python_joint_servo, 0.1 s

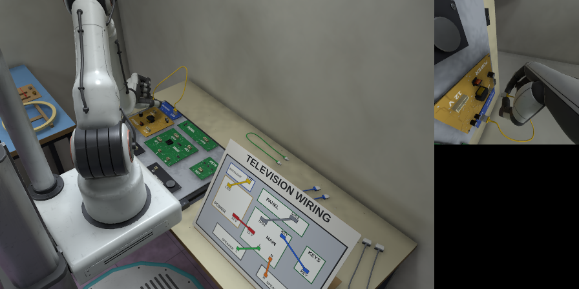R joints -60 40 128 38 -62 -58, 460 463 89, 85 -1 -53, 0 100 -1, 1, tips 24 50 154, 27 81 157, 9 64 89, -14 61 79, -32 59 72. Torso joints 585. Base. Camera -142 -636 967, 47 57 -67, 77 -64 0
arm.servo_j([-1.043, 0.694, 2.231, 0.661, -1.083, -1.014])
arm.gripper.move(0.001)
arm.move_thumb(0.024, 0.050, 0.154)
arm.move_index(0.027, 0.081, 0.157)
arm.move_middle(0.009, 0.064, 0.089)
arm.move_ring(-0.014, 0.061, 0.079)
arm.move_little(-0.032, 0.059, 0.072)
torso.move(0.585)
base.move(0.000, 0.000, 0.000)

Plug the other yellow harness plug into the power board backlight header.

arm.servo_j([-1.042, 0.692, 2.231, 0.658, -1.076, -1.014])
arm.gripper.move(0.000)
arm.move_thumb(0.025, 0.055, 0.153)
arm.move_index(0.027, 0.074, 0.154)
arm.move_ring(-0.015, 0.061, 0.079)
arm.move_little(-0.031, 0.059, 0.072)
